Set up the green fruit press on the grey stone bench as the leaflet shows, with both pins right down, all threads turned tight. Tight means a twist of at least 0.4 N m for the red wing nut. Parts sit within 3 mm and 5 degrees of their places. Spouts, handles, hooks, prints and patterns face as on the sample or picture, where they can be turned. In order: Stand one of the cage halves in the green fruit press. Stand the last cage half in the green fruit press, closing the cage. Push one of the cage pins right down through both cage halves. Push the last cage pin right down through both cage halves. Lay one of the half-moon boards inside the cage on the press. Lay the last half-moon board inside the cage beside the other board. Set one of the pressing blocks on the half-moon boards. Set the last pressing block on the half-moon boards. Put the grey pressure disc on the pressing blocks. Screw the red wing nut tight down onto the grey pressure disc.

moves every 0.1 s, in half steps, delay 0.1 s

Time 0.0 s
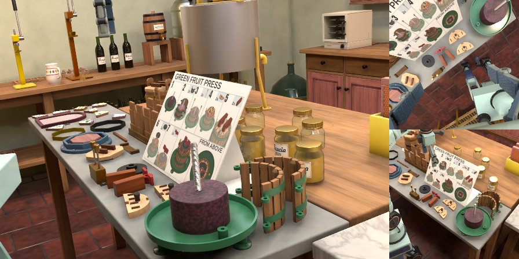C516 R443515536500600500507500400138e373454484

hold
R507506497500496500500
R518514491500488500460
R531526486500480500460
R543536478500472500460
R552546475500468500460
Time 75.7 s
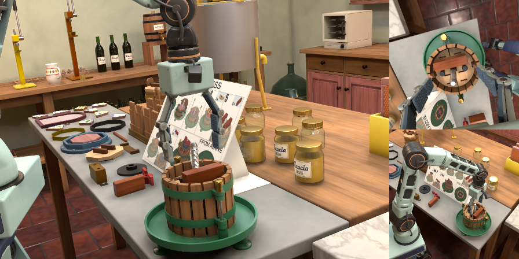C516 R490573473500600501412501452102e414459475

R441524588
R439530589500498500500
R438532587
R438534587501498502500
R441536588501496502500
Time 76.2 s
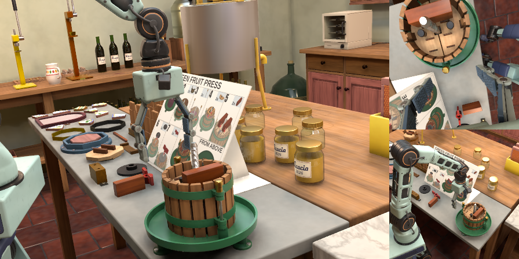C516 R473580497501600500413501451102e405457478

R442538586
R442540586
R441542584500498500500
R441544584
R441544584501498502500
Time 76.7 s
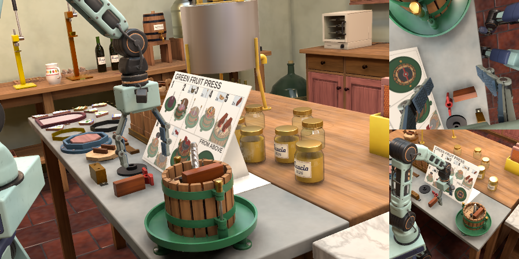C516 R457591520501600499414500449102e404458486

R445546582e507518555
R449548576503498501500
R454548568
R465540548502498499500
R478528530
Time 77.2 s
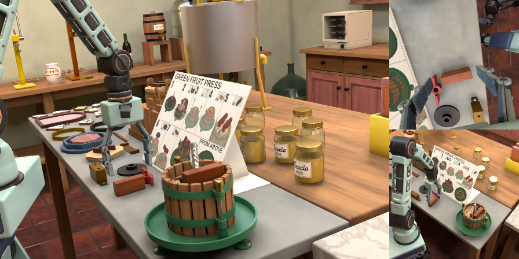C516 R444604541500600499415500448102e406463500

R491514514
hold
R500500500
hold
R500502500
R500514500
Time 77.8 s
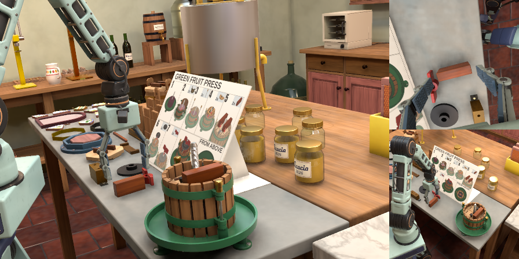C516 R442607543501600500415500447102e407465505

R500526500
R500530500
R500524500
R500514500
hold
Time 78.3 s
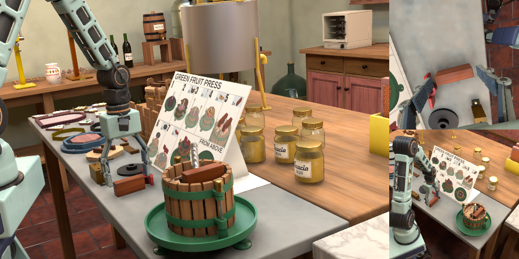C516 R442612543501600500415500447102e410468508

hold
R500500500500500500460
R500500500498500501460
R500500500499500503460
R500500500501500502460
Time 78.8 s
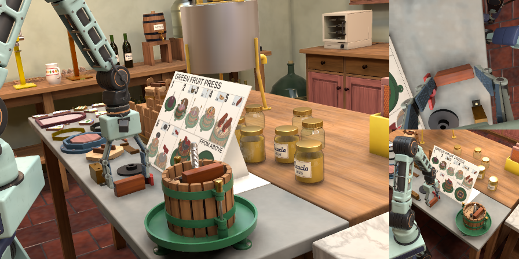C516 R442613543501600499415500447090e410468509

R500502500500500500490
R500502500500500500490
R500502500500500500490
hold
hold
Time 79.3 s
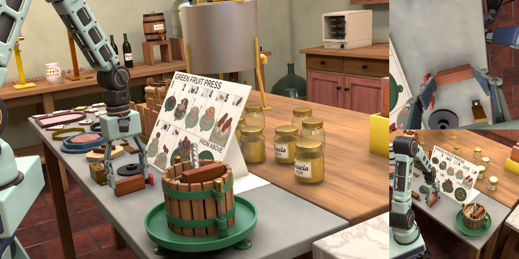C516 R442613543500600500415500447085e410468508

hold
hold
R499490498
R500474494
R511456485
R526444474
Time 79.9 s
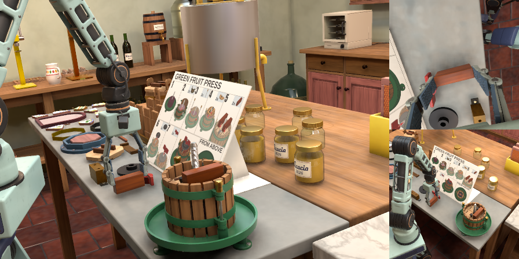C516 R442609543500600500415500447085e408466506

R545434461500502500500
R556426452
R562424445500502500500
R562426441498504501500
R561430437
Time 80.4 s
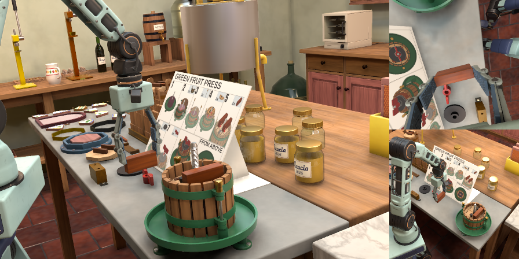C516 R455590530500600500414500448085e404460492

R563432436
R563438432500502500500
R564442427500504500500
R563448421
R562454417497502499500
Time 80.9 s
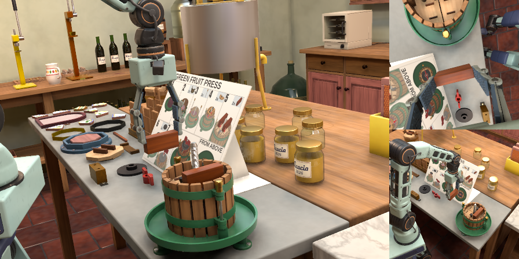C516 R472572511500600501413500451085e402457482

R558468412497504499500
R554482408
R545502407
R534518411499502498500
R519524434
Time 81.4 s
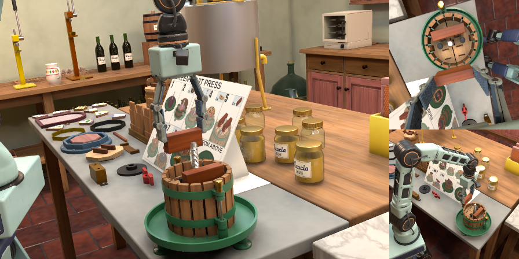C516 R486567487499600500412500453085e407458478

R509520458
R503512481
R500504496
R500500500500502500500
hold
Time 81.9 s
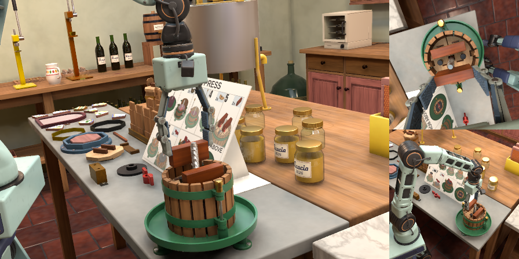C516 R488571479500600500412500453085e410459477

R500502500
R498508501500498500500
R498516501
R500524500
R502528499
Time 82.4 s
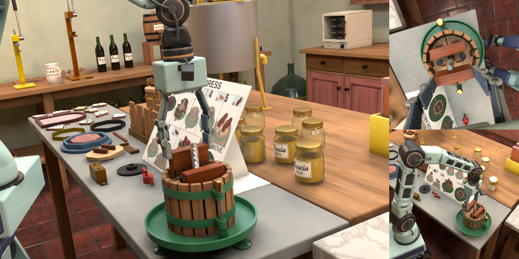C516 R488574479500600500412500453085e411459477

R500526500
R500520500
R500514500
R500510500
R500510500
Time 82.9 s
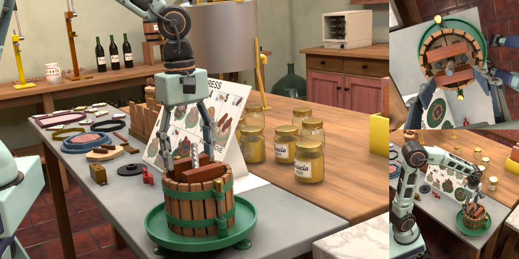C516 R488579478500600500412500453085e414460478

R498508501
hold
R500502500
hold
hold
R500500500500500500511
